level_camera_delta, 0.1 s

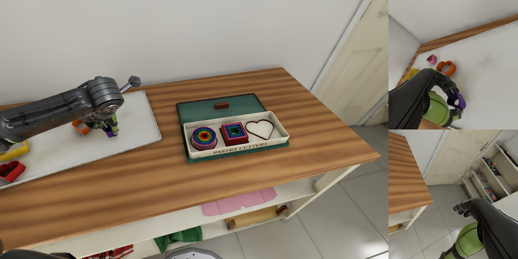R 528 245 142, 0 100 1, 63 -1 78, 96, tips 15 -12 123, 21 106 124, 4 106 125, -13 107 122, -28 104 102. L -280 449 402, 0 100 0, 83 0 -55, 25, tips 15 -27 124, 23 -68 125, 6 -67 125, -9 -40 59, -21 -40 54. Base. Head 10 48. Camera 516, 0 75 67, 100 0 0

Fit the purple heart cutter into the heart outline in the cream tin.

R500500500 L501467500500500500485t500490498i500506499m500505499r499499498l500499498 B500500500
